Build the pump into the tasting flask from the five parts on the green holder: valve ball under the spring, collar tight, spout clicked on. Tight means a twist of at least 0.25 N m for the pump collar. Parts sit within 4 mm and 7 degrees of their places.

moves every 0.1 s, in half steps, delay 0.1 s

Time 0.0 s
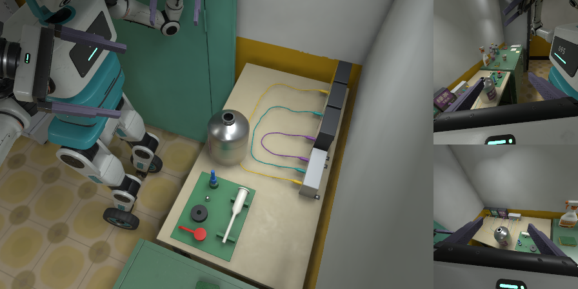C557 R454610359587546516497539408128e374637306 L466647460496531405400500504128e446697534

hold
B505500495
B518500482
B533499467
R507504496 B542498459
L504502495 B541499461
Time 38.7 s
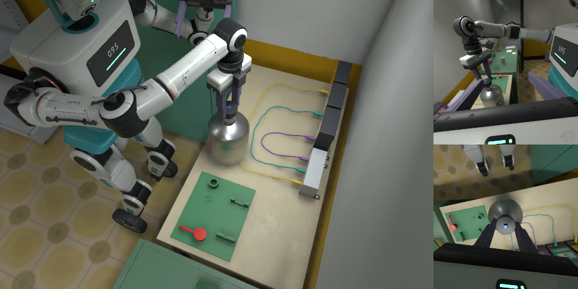C557 R509680398499600500567501574051e451628352 L487647440483531406402500518128e477697516

R499508498502484499500
R496514498502470499500
R497520500500466500500
R498524501500468500500
R498522501500480500500
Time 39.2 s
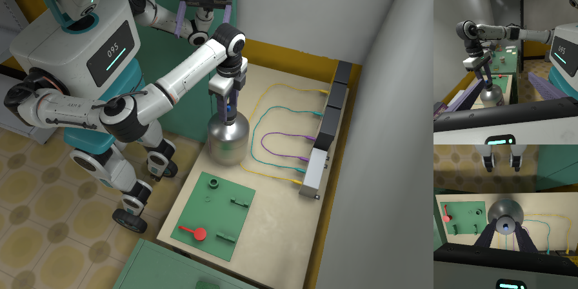C557 R508684397499600500549500587051e451629351 L487647440483531406402500518128e477697516

R500518500
R500512500500498500500
R502514499500504500500
R502514499501522502500
R502514499501546502500
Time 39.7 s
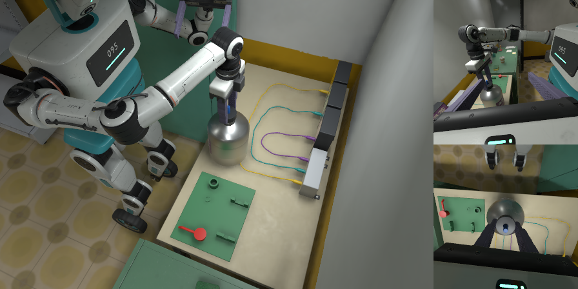C557 R508686398501600500547500588051e451631350 L486647441483531406402500518128e477697516

R500514497501576504500
R499508498501598502500
R499504498500606500500
R499504498498606501500
R499504498498606501500
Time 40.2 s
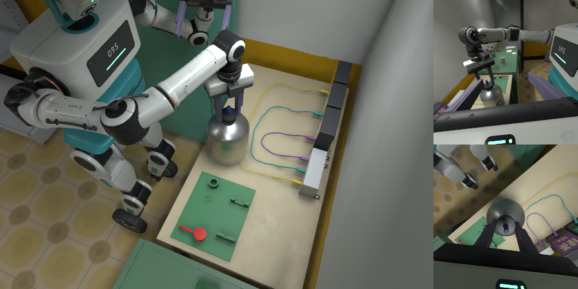C557 R508687398500600500596500527051e451631350 L487647440483531406402500518128e477697516

R499504498498606501500
R497504500498608501500
R497504500498608501500
R497504500498606501500e497486502
R497504500498606501500
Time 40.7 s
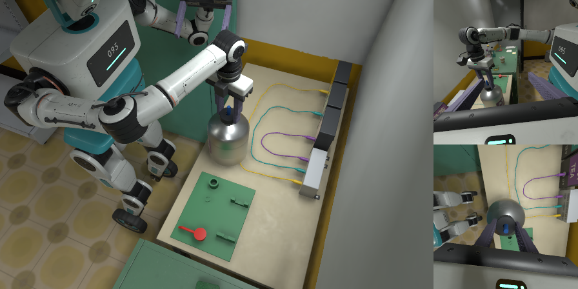C557 R509687397500600500574500433051e451629350 L487647440483531406402500518128e477697516

R497504500500606503500
R497504500500606503500
R496504501500608503500
R496504501500608503500
R496504501500606503500
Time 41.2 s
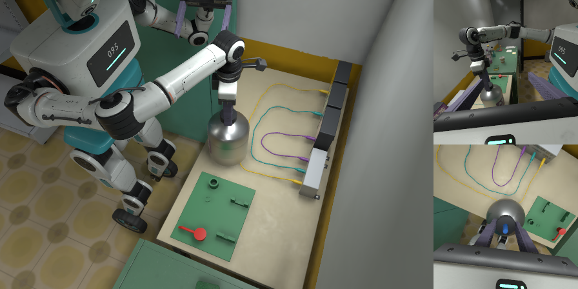C557 R509688397500600500481500402051e450626350 L487647440483531406402500518128e478697516

R497504502500606503500
R497504502500606503500
R497504502500606503500
R497504502501608502500
R497504502501608502500
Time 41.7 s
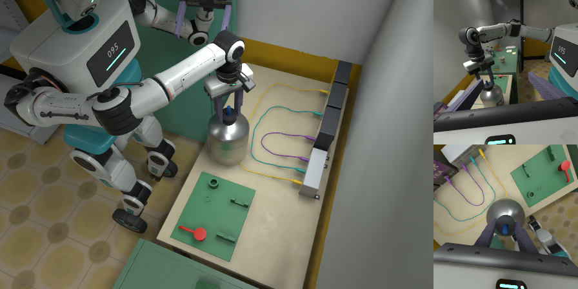C557 R508688397500600500407500463051e449623351 L487647440483531406402500518128e478697516

R497504502501606502500
R498504504501602502500
R498504504501584502500
R500504503501560502500
R500504503501532502500
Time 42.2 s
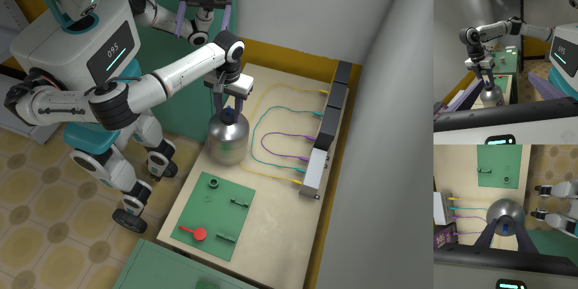C557 R508688397500600500413500549051e449620352 L486647440483531406402500518128e478697516

R500504503501512502500
hold
hold
R500504503501500502513
hold
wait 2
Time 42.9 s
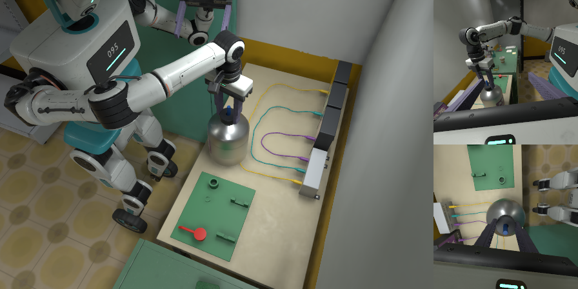C557 R508688397500600499418500558051e449620352 L486647440483531406402500518128e478697516

hold
hold
R498498501500488500500
R500496500500466500500
R500496500500438500500
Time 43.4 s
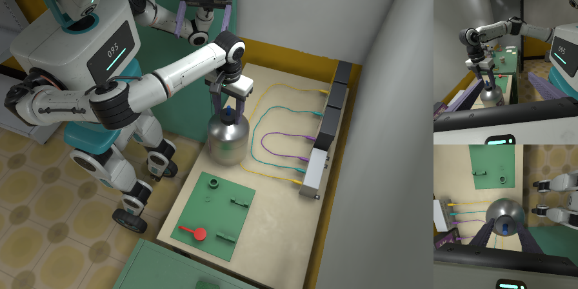C557 R508688398499600500414500551064e449620352 L487647440483531406402500518128e478697516

R500498500502412499500
R500502500502398499500
R500502500500392500500
R500500500500392500500
R500500500500392500500
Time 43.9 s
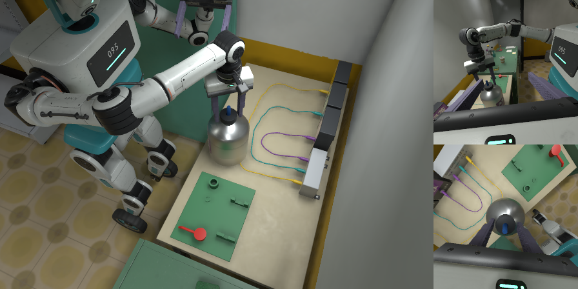C557 R508688398500600500406500465064e449623351 L487647440483531406402500518128e478697516

R500500497500392500500
R500500500500394500500
R500500500502394499500
R500500500502392499500
R500500500500392500500
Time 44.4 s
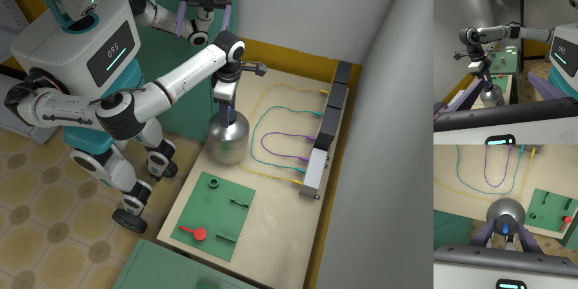C557 R508688397500600500482500402064e450626350 L487647440483531406402500518128e478697516

R500500500500392500500e500500500
R500500500500392500500
R500500500500392500500
R500502500501392502500
R500500500501392502500
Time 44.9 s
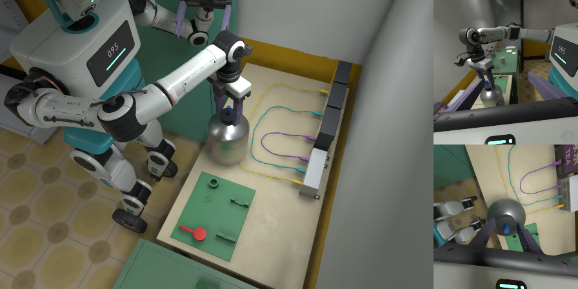C557 R508688397500600500576500435064e451628350 L487647440483531406402500518128e477697516

R500500500502392499500
R500500500502394499500
R500500500500394500500
R500500500500392500500
R500500500500392500500
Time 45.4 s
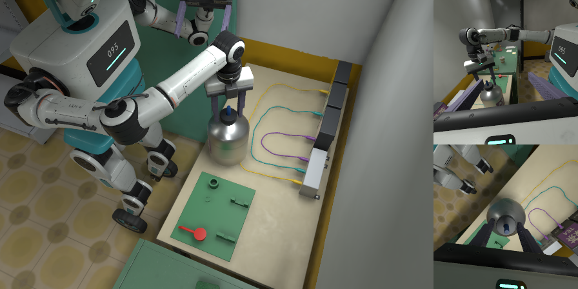C557 R508688397500600500595500532064e451631350 L487647440483531406402500518128e477697516

R500500500500392500500
R500500500500392500500
R500500500500392500500
R500500500500392500500
R500500500500394500500
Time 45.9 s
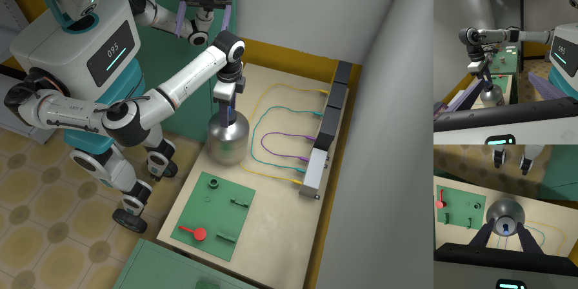C557 R508688397500600500520500598064e451632350 L487647440483531406402500518128e477697516

R500500500500406500500
R500500500500426500500
R500500500500454500500
R500500500500480500500
hold
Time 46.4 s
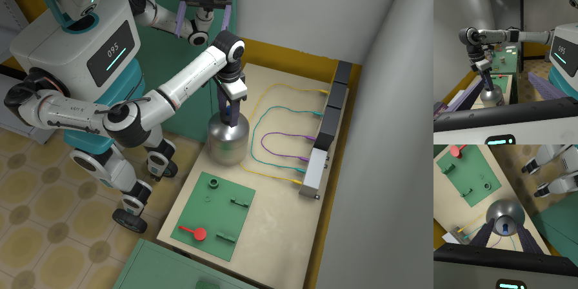C557 R508688397500600500454500589064e452633350 L487647440483531406402500518128e477697516

hold
R500500500500502500460
R500500500500502500460
R500500500500500500460
hold
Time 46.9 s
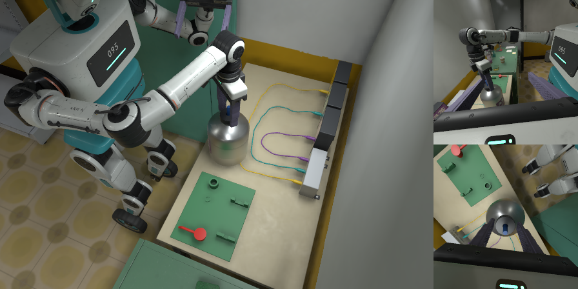C557 R508688397500600500454500589061e452633350 L487647440483531406402500518128e477697516

R500500503501500502460
R500500503500500500490
R500502503500512500490
R500504503500532500490
R500504503500558500500
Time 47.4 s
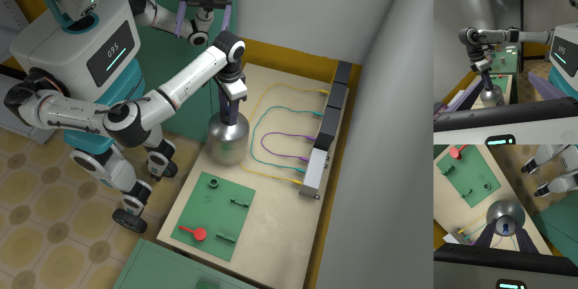C557 R508688397500600500460500592052e452633350 L487647440483531406402500518128e477697516

R501506502500582500500
R501506502500596500500
R500506500500602500500
R500506500500602500500
R500506500500602500500
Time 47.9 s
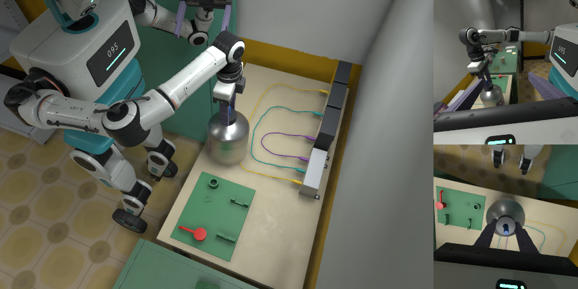C557 R508688397500600500541500591052e452633350 L486647440483531406402500518128e477697516

R500506500498602501500
R500504500498602501500
R500504500498602501500
R499504498498602501500e497488500
R499504498498602501500
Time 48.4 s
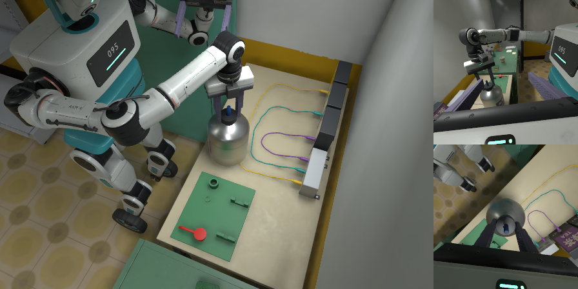C557 R508688398500600500598500518052e451632350 L487647440483531406402500518128e477697516

R499504498498602501500
R497504500498602501500
R497504500498602501500
R497504500500602503500
R497504500500602503500
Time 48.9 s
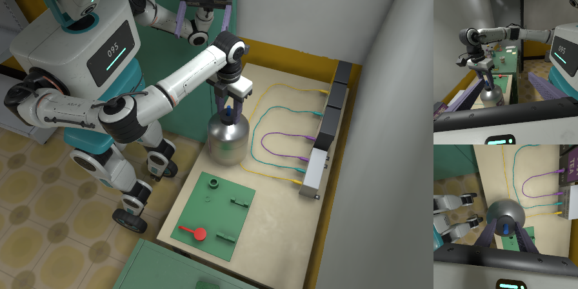C557 R509688397500600500570500429052e451629350 L487647440483531406402500518128e477697516

R497504500498602501500
R496504501498602501500
R496504501501600502500
R496504501500600503500
R496504501500602503500
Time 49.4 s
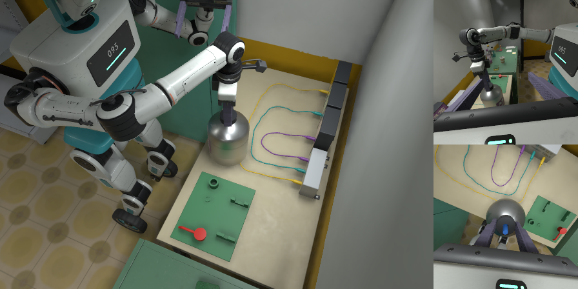C557 R509689397500600500481500402052e450627350 L487647440482531406402500518128e477697516

R497504502500602500500
R497504502498602501500
R497504502501602502500
R497504502501600502500
R497504502500600503500e499486508
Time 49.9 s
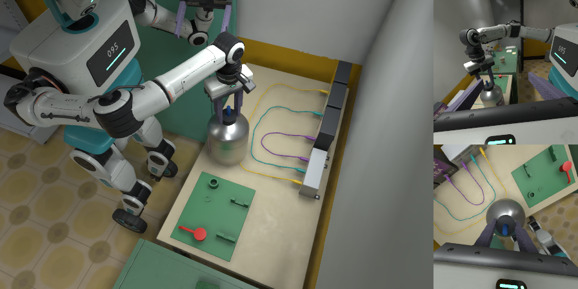C557 R508689397500600500408500461052e450625350 L487647440483531406402500518128e477697516

R498504504500602500500
R498504504500602500500
R500504503501590502500
R500504503501568502500
R500504503500542500500
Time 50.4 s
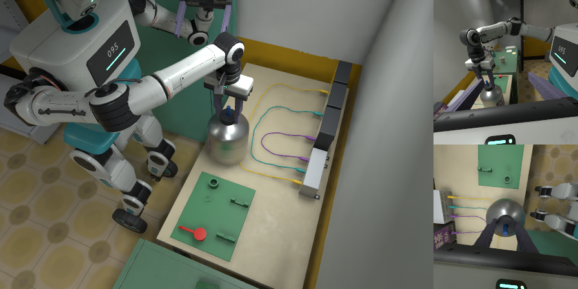C557 R508689397500600500412500548052e449621351 L486647440483531406402500518128e477697516

R500504503501518502500
hold
hold
R500504503500500500512
hold
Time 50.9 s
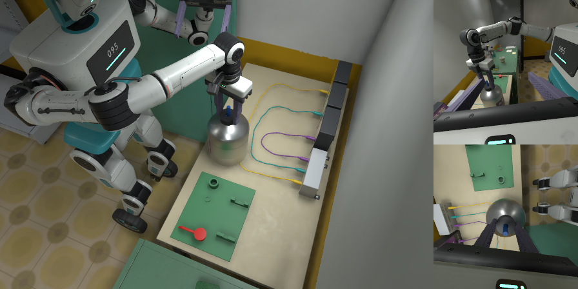C557 R508689397500600500419500559052e449620352 L486647440483531406402500518128e477697516

R500504503501500502500
hold
R500500500500496500500
R500496500500478500500
R500496500500454500500
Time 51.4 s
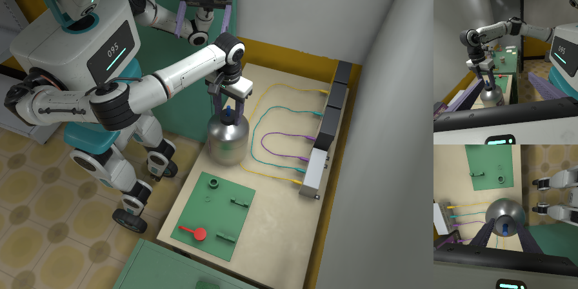C557 R508689398500600500418500557064e449620352 L487647440483531406402500518128e477697516

R500498500500428500500
R502500499500408500500
R502500499500400500500
R500500500500398500500
R498500501502396499500
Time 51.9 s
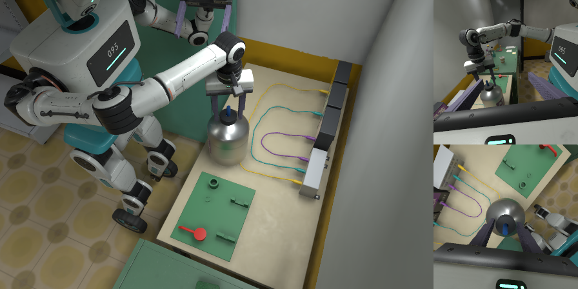C557 R508689397499600500402499481064e450623351 L487647440483531406402500518128e477697516

R500500500502396499500
R500500500500398500500
R502500499500398500500
R500500500500398500500
R499500498500398500500
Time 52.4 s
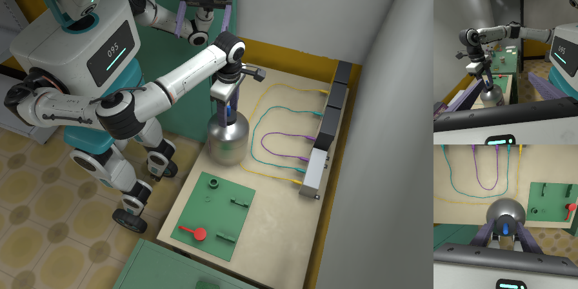C557 R508689398499600500462500408064e450626351 L487647440483531406402500518128e477697516

R500500500502398499500
R500500500503398500500
R500500500500398500500
R501500502500396500500
R500502500500396500500
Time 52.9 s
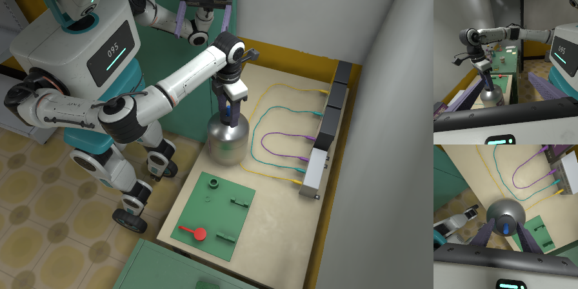C557 R508689398500600500556500417064e451629350 L487647440483531406402500518128e477697516

R500500500500398500500
R500500500500398500500
R500500500500398500500
R500500500501398502500
R500500500501398502500
